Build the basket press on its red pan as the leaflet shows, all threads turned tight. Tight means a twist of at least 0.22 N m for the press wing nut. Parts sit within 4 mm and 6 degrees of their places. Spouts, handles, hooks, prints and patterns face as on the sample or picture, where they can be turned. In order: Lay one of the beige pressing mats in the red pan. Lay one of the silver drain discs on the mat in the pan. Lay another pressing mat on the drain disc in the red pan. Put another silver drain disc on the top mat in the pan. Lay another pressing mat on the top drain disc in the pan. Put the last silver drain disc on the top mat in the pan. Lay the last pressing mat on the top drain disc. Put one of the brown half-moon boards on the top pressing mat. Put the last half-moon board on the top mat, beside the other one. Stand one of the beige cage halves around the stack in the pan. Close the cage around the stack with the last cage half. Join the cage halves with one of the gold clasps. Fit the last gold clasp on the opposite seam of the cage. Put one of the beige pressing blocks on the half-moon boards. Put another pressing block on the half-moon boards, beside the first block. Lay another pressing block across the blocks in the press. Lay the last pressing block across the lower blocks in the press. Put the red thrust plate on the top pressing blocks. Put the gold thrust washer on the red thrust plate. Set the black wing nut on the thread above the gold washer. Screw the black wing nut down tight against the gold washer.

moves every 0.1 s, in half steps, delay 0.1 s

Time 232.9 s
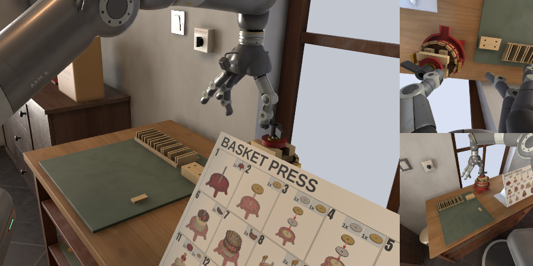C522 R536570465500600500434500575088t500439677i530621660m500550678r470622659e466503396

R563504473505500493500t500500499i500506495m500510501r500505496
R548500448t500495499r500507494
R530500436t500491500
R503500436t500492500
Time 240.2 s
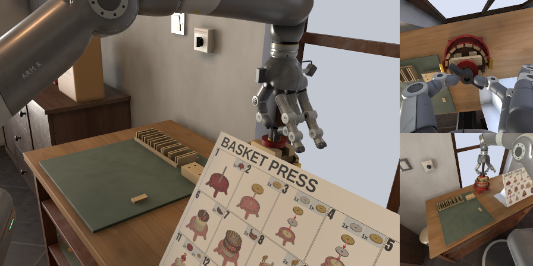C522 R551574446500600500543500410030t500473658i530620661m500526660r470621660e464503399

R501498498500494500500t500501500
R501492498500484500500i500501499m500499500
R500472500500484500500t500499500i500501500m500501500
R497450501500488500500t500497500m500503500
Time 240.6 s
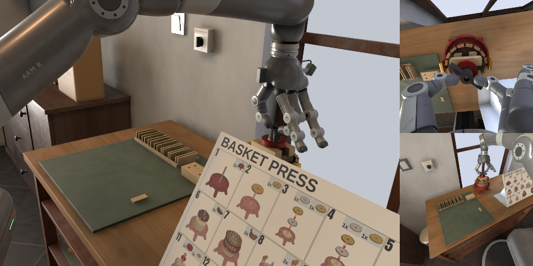C522 R551573446500600500548500412029t500473658i530620662m500525660r470621660e464503398

R491434496t500494500i500502498m500506500r500501500
R484428489t500489503i500504497m500513507r500502498
R471426482t500486511i500504497m500519517r500502498
R460430477t500476517i500503497m500519515r500502498
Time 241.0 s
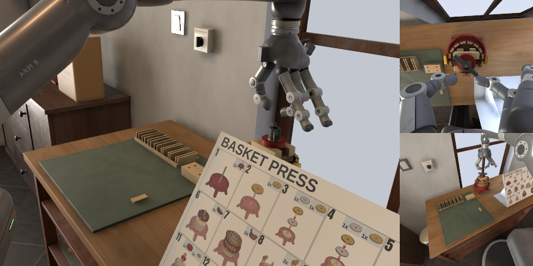C522 R549560445500600500553500415040t500468659i530621660m500531662r470623659e463501397

R459436474t500474514i500502498m500521510
R464442475m500515503
R474458482i500505496r500505496
R481472489
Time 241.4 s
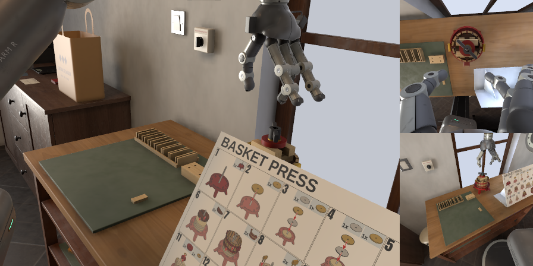C522 R541545440501600501553500415091t500441676i530621660m500556678r470622660e455491392

R491488496t500500499i500503497r500502498
hold
hold
hold
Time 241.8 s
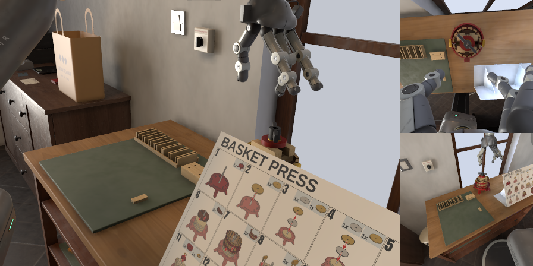C522 R538541438500600500553500415099t500438676i530625657m500560678r470625657e453488391

hold
hold
hold
hold
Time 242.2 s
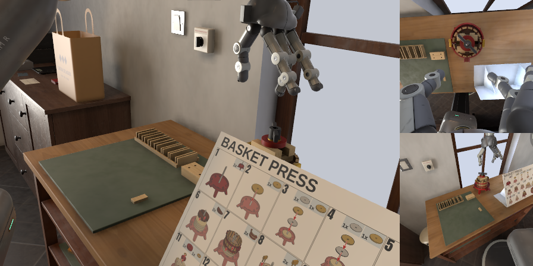C522 R538541438500600500553500415099t500438676i530625657m500560678r470624657e453489391

hold
hold
hold
hold
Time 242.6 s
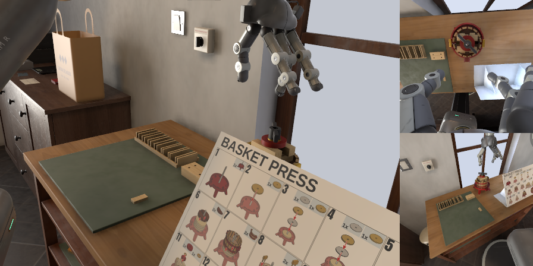C522 R538541438500600500553500415099t500438676i530625657m500560678r470624657e453489391

done
